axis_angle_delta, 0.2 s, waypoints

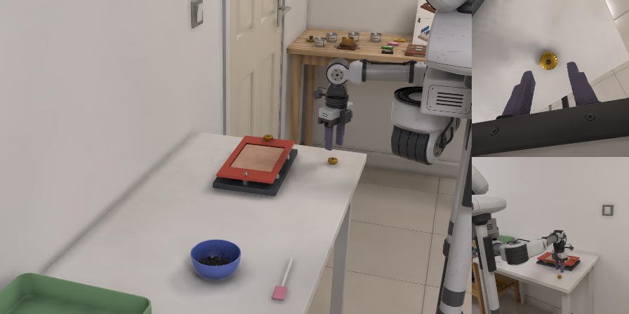R 494 -336 65, -1 0 -100, -41 -91 1, 44. Base. Camera 182 1476 825, 30 -86 -41, -95 -33 0

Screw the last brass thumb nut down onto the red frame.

position: -0.1 0.3 -2.9; rotation: -0.29 -0.95 0.13 0.6
base: 0.0 0.0 0.0
